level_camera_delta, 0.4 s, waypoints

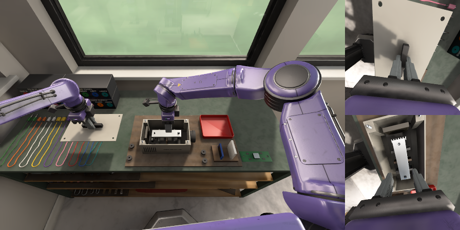R -17 558 385, 1 100 -1, -1 1 100, 52. L -365 547 377, 0 100 0, -1 0 100, 13. Base. Head -6 52. Camera 727, 0 78 62, 100 0 0

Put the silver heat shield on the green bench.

R488499502500500501500 L501499500500500500494
